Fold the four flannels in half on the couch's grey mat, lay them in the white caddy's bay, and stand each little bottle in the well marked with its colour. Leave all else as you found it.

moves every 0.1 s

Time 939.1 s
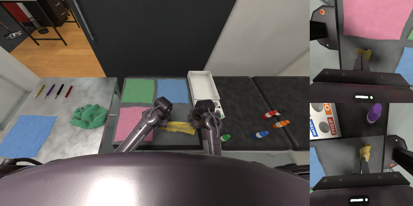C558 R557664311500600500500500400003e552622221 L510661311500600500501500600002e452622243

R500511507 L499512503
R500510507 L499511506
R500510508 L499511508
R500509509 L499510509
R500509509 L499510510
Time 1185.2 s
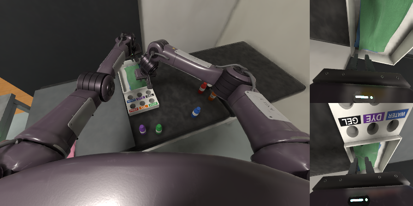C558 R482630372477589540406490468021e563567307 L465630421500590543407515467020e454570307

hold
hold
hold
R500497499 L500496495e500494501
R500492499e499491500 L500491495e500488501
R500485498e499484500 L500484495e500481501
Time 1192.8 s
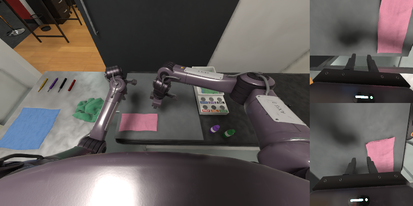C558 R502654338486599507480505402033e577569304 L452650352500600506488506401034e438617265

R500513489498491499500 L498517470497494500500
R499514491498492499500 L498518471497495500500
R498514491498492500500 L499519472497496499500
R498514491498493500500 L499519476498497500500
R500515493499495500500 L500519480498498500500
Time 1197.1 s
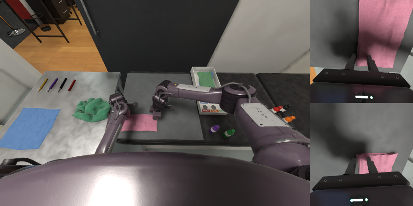C558 R500678330486599500497500400030e572579301 L451678331500600500498500400034e443623244

R500500495500499500486 L500500495500500500482
R500501496 L500500496
R500501496500500500493 L500501497501500500493
R500500495 L500500496
R501501494500500500495 L500501495500500500495
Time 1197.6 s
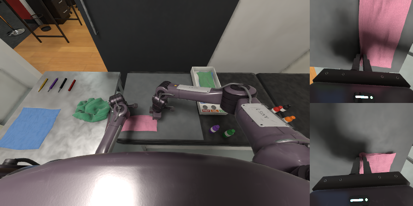C558 R500678328486599500498500400010e572579301 L451678329500600500498500400009e443623242

R501501495500500500495 L500501495
R501501496
L500501497
R501501497
hold
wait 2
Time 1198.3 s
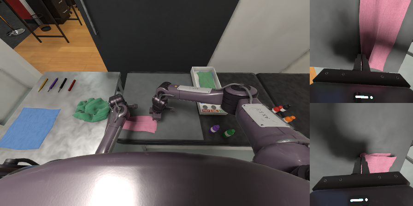C558 R500678327485599500498500400003e573579301 L451678328500600501498501400003e442623241

R501499497 L499499497
R501497497501500500500 L499497498
R501493498 L499493498501499501500
R501490498502500500500 L500489497502499501500
R500486498502500500500 L500486496503500501500
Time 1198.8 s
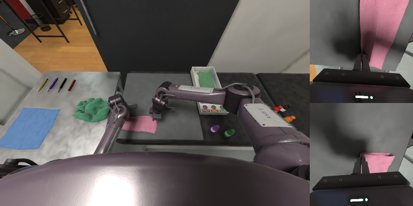C558 R500675326485599502498502400003e575579301 L451675327499600502498502400003e440623240

R500484497503500501500 L500484496503500501500
R500482497503500501500 L500482496503500501500
R500481497503500501500 L500481497503500501500
R500480498504500501500 L500480498503500501500
R500480498504500501500 L500480499503501501500
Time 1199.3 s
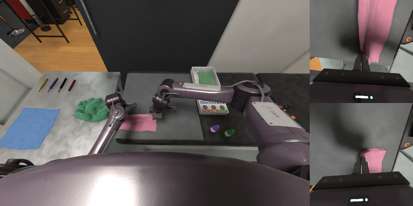C558 R500665325483598508498508400003e580575301 L451665326498600508498508400003e433622238

R500480501504500502500 L500479501504500502500
R500480503504500502500e506489502 L500478504504500502500
R500479505504501501500 L499478506504501501500
R500478507504501502500 L499478508505501501500
R499477507504501502500 L500478510505501502500
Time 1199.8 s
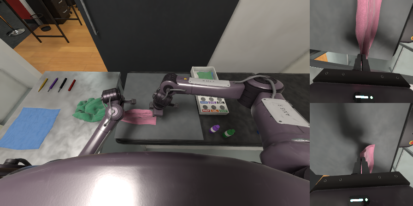C558 R500654328480597516497515401003e584570301 L451653328495599516497516401003e425620241

R499477507504501502500 L500478511504501502500
R499478508504501502500 L499478512504502501500
R498478509504502502500 L499477513504503501500
R497478509502505503500 L498477516503504502500
R496478509501506503500 L497478519502506502500
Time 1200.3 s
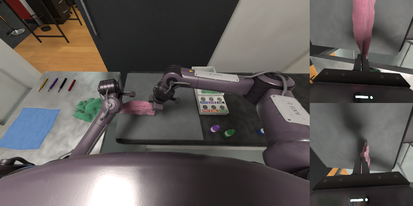C558 R498641333477595523491521403003e586565302 L450641336493597523491523403003e422618249

R494478509500507504500 L496479523501507502500
R493479508498508504500 L496479525500508502500
R493479509497509504500 L497479526500510502500
R491479510498510505500 L496479526500511503500
R490482509498511505500 L496481527500511503500
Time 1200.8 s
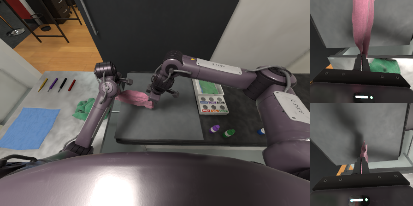C558 R494630338473593524474517405003e584562303 L448630350493597524474522406003e427616262

R489483509498511505500 L496483528500511502500
R488485510498512506500e491494504 L496485529500512502500
R486487511498513507500 L495487530500513503500
R485489511499513507500 L495488531499513503500
R483490510499513507500 L496489532499513503500
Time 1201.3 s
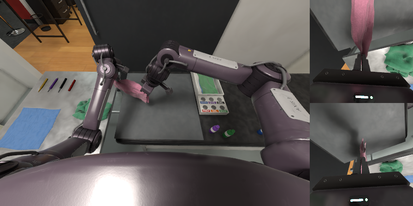C558 R487622345469591528450509414003e579561305 L445622368494597524451519415003e434610276

R483490511499514507500 L496490532500514503500
R482491512500514507500 L496491531500514503500
R481491512500514506500 L497491530500514503500
R480491513499515506500 L497490531500515503500
R479490513499515506500 L497490530500515503500
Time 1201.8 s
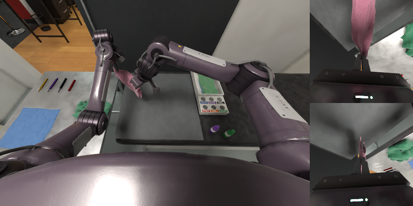C558 R476618352466587535428500431003e570562307 L443618386496597524429514431003e441600290

R479490514499515505500 L497490529501514503500
R479490514499514505500 L497490529501514503500
R479491514500514505500 L498490528501514503500
R479491514500514505500 L499490526501513503500
R480491513500513505500 L499491524501512503500
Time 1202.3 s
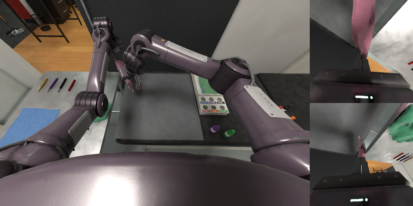C558 R464613360469585542412491453003e556560308 L441613403497597525412509453003e444585301

R484492511501511504500 L499492519501511502500
R488494508501508503500 L500493514501509502500
R492495505501506503500 L500495509501506501500
R496496503500504502500 L501496505501503501500
R499498501
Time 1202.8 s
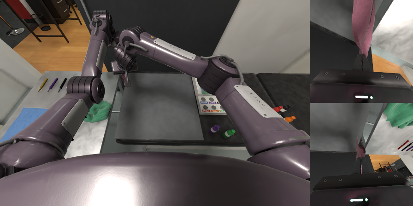C558 R457610365471583547407486467003e548559308 L441610411498596526406507467003e444573306

R500499499 L501498499
hold
hold
hold
hold
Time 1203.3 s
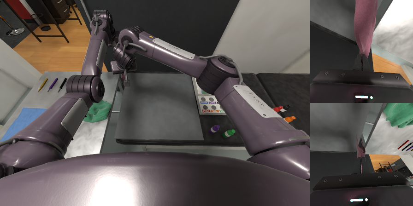C558 R457610365471583547407486467003e547559308 L441610411498596527406507467003e444573306

R502499498 L501499496
hold
R502499498
hold
hold
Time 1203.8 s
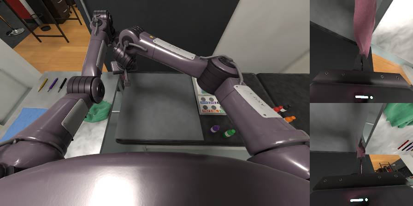C558 R457610365471583547407486467003e548559308 L441610411498596527406507467003e444573306

L501498497500501500500
B500499500
B501492495
B504478486
B506463478
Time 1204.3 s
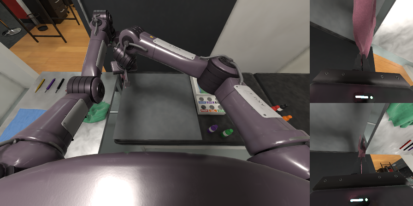C558 R458611365471583547407487467003e553559308 L442610411499596527406508467003e449573307

B507451471
L507498499 B507446467
B507446468
B506452472
B505463478
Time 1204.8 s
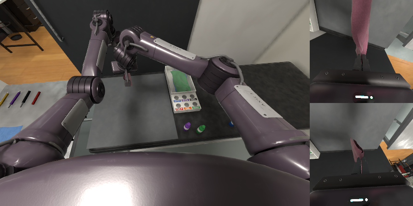C558 R457610365470583547407485467003e546559307 L440610411498596526406506467003e442573305

B503478486
B502491493
B504492493
B509481486
B515466476
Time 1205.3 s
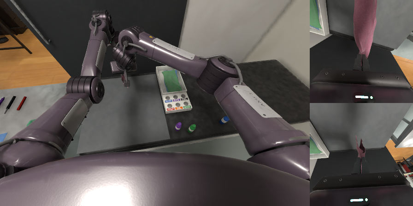C558 R457610365471583547407487467003e552559309 L441610411499596527406508467003e448573308

R512499503500501501500 B519454468
R512499502 B521448463
B521447463
B520452467
B517461473
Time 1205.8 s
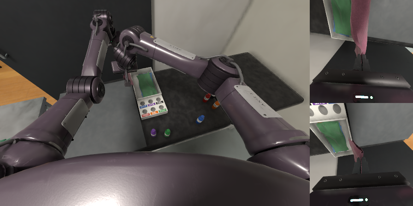C559 R457610365471583547406486468003e546559307 L440610410498596526406506467003e442573305

B512472480
B506485489
hold
hold
hold
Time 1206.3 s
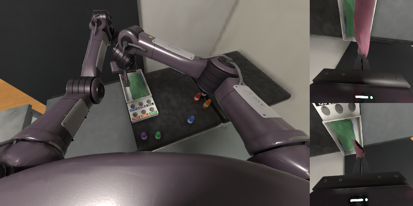C558 R457610365471583548406486467003e547559307 L440610411498596527406507467003e443574306

hold
hold
hold
hold
hold
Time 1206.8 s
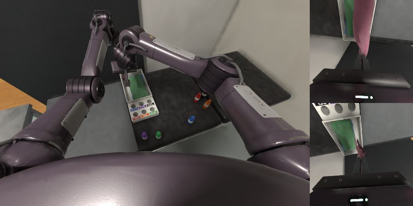C558 R457611365471583548406486468003e547559307 L441610411498596526406507467003e443573306

hold
hold
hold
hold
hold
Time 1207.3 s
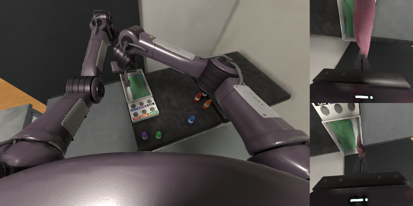C558 R457611365471583548406486468003e548559308 L441610411498596526406507467003e444573306

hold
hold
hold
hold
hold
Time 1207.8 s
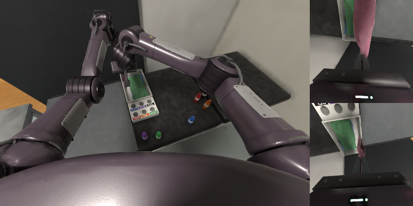C558 R457610365471583548406486468003e548559308 L441610411498596527406507467003e444573306

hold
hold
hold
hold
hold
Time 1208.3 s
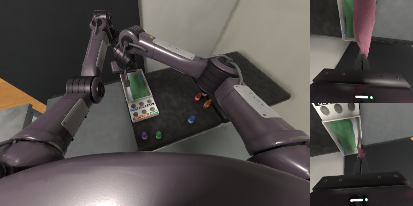C558 R457610365471583548406486468003e548559308 L441610411498596527406507467003e444573306

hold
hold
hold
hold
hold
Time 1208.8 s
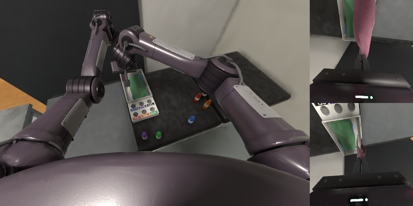C558 R457610365471583548406486468003e548559308 L441610411498596527406507467003e444573306

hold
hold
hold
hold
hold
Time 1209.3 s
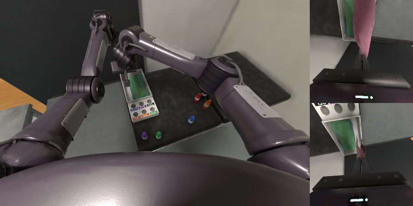C558 R457610365471583548406486468003e548559308 L441610411498596527406507467003e444573306

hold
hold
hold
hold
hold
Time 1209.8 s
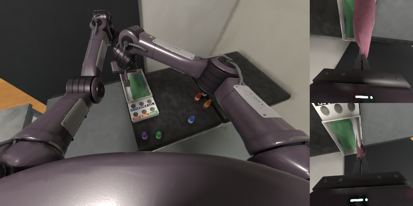C558 R457610365471583548406486468003e548559308 L441610411498596527406507467003e444573306

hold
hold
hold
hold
R501502499e499503500 L501502497e500497502
R501508499e499510500 L501508497e500504502
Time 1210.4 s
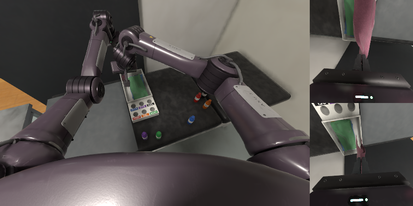C558 R457611365471583548406486468003e548559308 L441610411498596527406507467003e444573306

R501516498e499517500 L501516498e500511502
R501522499e499522500 L501521498e500515502
R501524499e499523499 L501523498e500516502
R501522498e499522500 L501522498e500515502
R502521498e499521500 L501521497e500515502
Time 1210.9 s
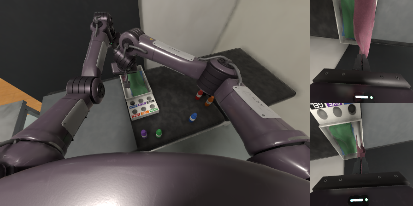C558 R457612365471583548406486468003e548560307 L441612411498596526406507467003e444574306

R502518499e499520500 L501518497e500514502
R501516499e499519500 L501516497e500513502
R501516498e498518500 L501515498e500512502
R501518498e498519500 L501517498e500513502
R501517499e498519500 L500516498e500513502
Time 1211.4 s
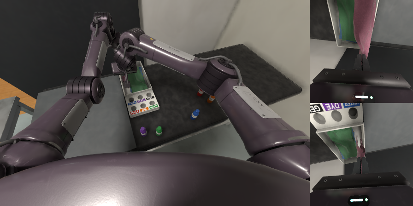C558 R457612365471583548406486468003e548560308 L441612411498596527406507467003e444574306

R501511499e498515500 L500511498e500511503
L501504497
R501499498
hold
hold
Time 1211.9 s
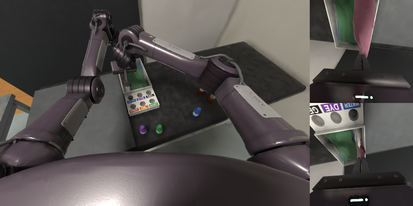C558 R457610365471583548406486468003e548559308 L441610411498596527406507467003e444573306

R501500500
L501499499
hold
hold
hold
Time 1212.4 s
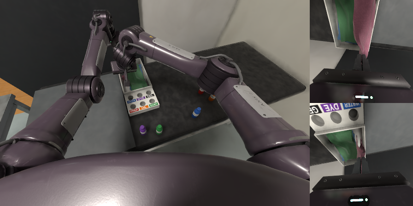C558 R457610365471583548406486468003e547559308 L441610411498596527406507467003e444573306

R502501499 L501501498
R502503499499500500500 L502503498
R502506499 L503506499
R502507498498500500500 L503508499
R504509499498500499500 L503508499
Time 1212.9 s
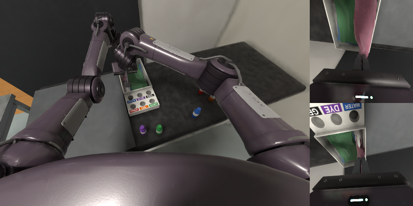C558 R458613365471584546406486468003e547560308 L442613411498596526406507467003e444573306

R504509499498499499500 L503509499
R503509499498499499500 L503509499501500501500
R504509500497500499500 L504508499502500501500
R506509500 L506508499502500500500
R508508500498500500500 L508508500
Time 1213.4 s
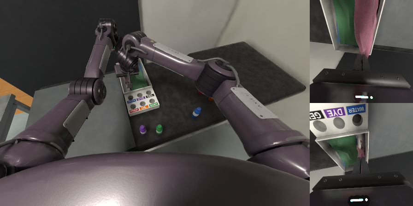C558 R460619366473587542406486468003e547562307 L444618412498596528406507468003e445575306

R510509502497500499500 L510509500502500500500
R512510503497499499500 L511509501503500499500
R512510502498499499500 L512510502503500499500
R513510503498500500500 L512510502504499500500
R513510503498500500500 L513510502505499500500
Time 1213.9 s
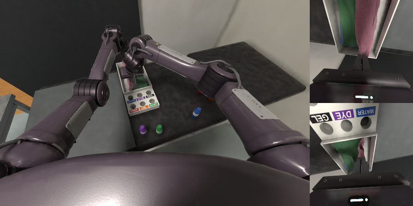C558 R465624368474589538406486467003e550564307 L449624414499595532406510468003e448577305

R514511503498500499500 L513510502504500499500
R514511503 L513510502504500499500
R513511503499500500500 L513510502505500500500
R513511502498500500500 L513511501505500500500
R513511502498500499500 L513511501505499499500
